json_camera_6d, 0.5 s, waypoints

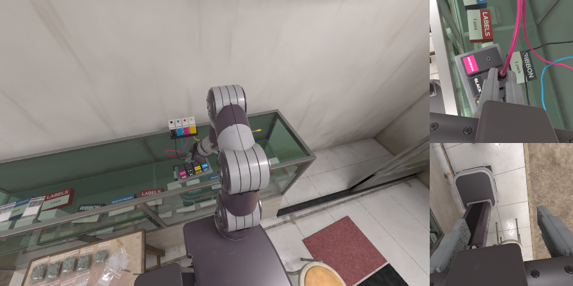R 407 538 220, 0 63 78, 28 75 -60, 94. L -130 80 804, -62 41 67, 12 -79 60, 11. Base. Head 74 51. Camera 790, 0 -63 -78
{"right": {"position": [0.407, 0.538, 0.220], "rotation": [0.961, -0.214, 0.174, 0.276, 0.747, -0.605], "gripper": 0.094}, "left": {"position": [-0.130, 0.080, 0.804], "rotation": [-0.772, -0.458, -0.441, 0.124, -0.789, 0.602], "gripper": 0.011}, "base": [0.000, 0.000, 0.000], "head": [1.291, 0.890]}

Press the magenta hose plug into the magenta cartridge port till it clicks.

{"right": {"position": [0.407, 0.538, 0.220], "rotation": [0.961, -0.214, 0.174, 0.276, 0.748, -0.604], "gripper": 0.094}, "left": {"position": [-0.154, 0.098, 0.799], "rotation": [-0.700, -0.516, -0.493, 0.143, -0.778, 0.612], "gripper": 0.000}, "base": [0.000, 0.000, 0.000], "head": [1.291, 0.890]}
